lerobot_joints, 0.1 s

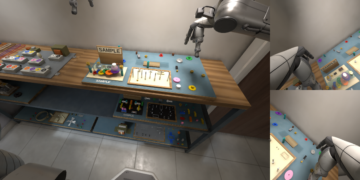R joints 83 62 -59 116 70 -82 63, 666 -164 1049, 0 0 -100, 98 17 0, 74, tips 9 -10 133, 17 112 134, 7 47 80, -11 43 72. L joints 91 75 -46 112 86 -97 57, 611 284 1203, 0 0 -100, -100 0 0, 73, tips 9 10 133, 17 -112 134, 7 -47 80, -11 -43 71. Torso joints 598. Base. Camera 134 13 1296, 67 11 -74, 16 -99 0
{"right_j1.pos": 83.3, "right_j2.pos": 62.1, "right_j3.pos": -59.3, "right_j4.pos": 115.8, "right_j5.pos": 70.0, "right_j6.pos": -81.7, "right_j7.pos": 62.7, "right_grip.pos": 71, "right_thumb_x.pos": 8.7, "right_thumb_y.pos": -10.2, "right_thumb_z.pos": 133.0, "right_index_x.pos": 16.6, "right_index_y.pos": 112.2, "right_index_z.pos": 133.8, "right_middle_x.pos": 7.0, "right_middle_y.pos": 47.0, "right_middle_z.pos": 80.2, "right_ring_x.pos": -10.6, "right_ring_y.pos": 43.4, "right_ring_z.pos": 71.6, "left_j1.pos": 90.5, "left_j2.pos": 74.9, "left_j3.pos": -45.5, "left_j4.pos": 112.1, "left_j5.pos": 85.5, "left_j6.pos": -97.2, "left_j7.pos": 57.2, "left_grip.pos": 71, "left_thumb_x.pos": 8.7, "left_thumb_y.pos": 10.1, "left_thumb_z.pos": 133.0, "left_index_x.pos": 16.5, "left_index_y.pos": -112.2, "left_index_z.pos": 134.0, "left_middle_x.pos": 7.1, "left_middle_y.pos": -46.7, "left_middle_z.pos": 80.5, "left_ring_x.pos": -11.2, "left_ring_y.pos": -43.0, "left_ring_z.pos": 71.2, "t1.pos": 598.2, "forward.pos": 0.0, "left.pos": 0.0, "turn_left.pos": 0.0}

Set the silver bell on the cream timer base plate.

{"right_j1.pos": 82.9, "right_j2.pos": 61.4, "right_j3.pos": -59.7, "right_j4.pos": 114.0, "right_j5.pos": 69.3, "right_j6.pos": -80.9, "right_j7.pos": 61.5, "right_grip.pos": 61, "right_thumb_x.pos": 9.7, "right_thumb_y.pos": -3.2, "right_thumb_z.pos": 134.0, "right_index_x.pos": 16.6, "right_index_y.pos": 101.2, "right_index_z.pos": 135.8, "right_middle_x.pos": 7.0, "right_middle_y.pos": 47.0, "right_middle_z.pos": 80.1, "right_ring_x.pos": -10.6, "right_ring_y.pos": 43.4, "right_ring_z.pos": 71.5, "left_j1.pos": 89.2, "left_j2.pos": 73.9, "left_j3.pos": -45.6, "left_j4.pos": 111.6, "left_j5.pos": 85.0, "left_j6.pos": -95.1, "left_j7.pos": 54.7, "left_grip.pos": 61, "left_thumb_x.pos": 9.7, "left_thumb_y.pos": 3.1, "left_thumb_z.pos": 134.0, "left_index_x.pos": 16.5, "left_index_y.pos": -102.2, "left_index_z.pos": 136.1, "left_middle_x.pos": 7.1, "left_middle_y.pos": -46.6, "left_middle_z.pos": 80.4, "left_ring_x.pos": -11.3, "left_ring_y.pos": -43.0, "left_ring_z.pos": 71.1, "t1.pos": 598.2, "forward.pos": 0.1, "left.pos": -0.1, "turn_left.pos": 0.0}
